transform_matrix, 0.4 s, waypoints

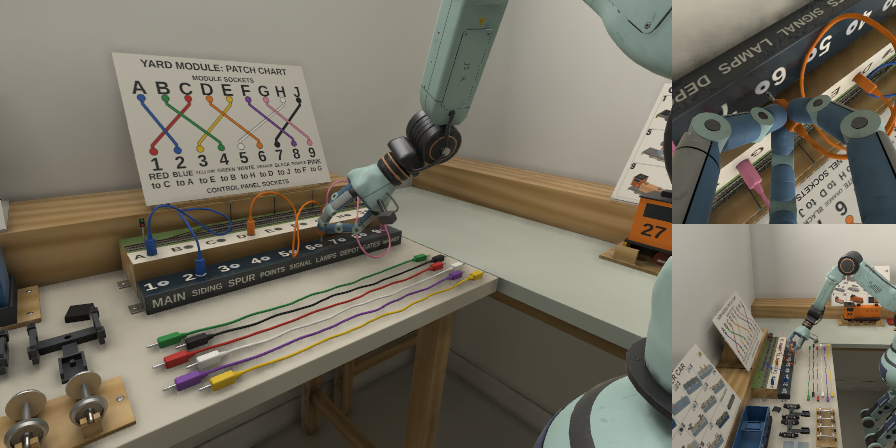R 542 -60 78, 50 51 -70, 48 51 71, 5, tips 0 -7 145, 12 5 146, -11 5 146. Base. Camera -39 349 326, 76 -56 -33, -58 -81 4
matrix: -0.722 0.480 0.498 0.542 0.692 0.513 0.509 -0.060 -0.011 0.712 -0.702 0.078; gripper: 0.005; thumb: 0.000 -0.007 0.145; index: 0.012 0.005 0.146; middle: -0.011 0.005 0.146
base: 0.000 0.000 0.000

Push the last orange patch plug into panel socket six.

matrix: -0.722 0.472 0.506 0.543 0.692 0.510 0.511 -0.060 -0.017 0.719 -0.694 0.072; gripper: 0.000; index: -0.004 0.003 0.138; middle: 0.005 0.002 0.137
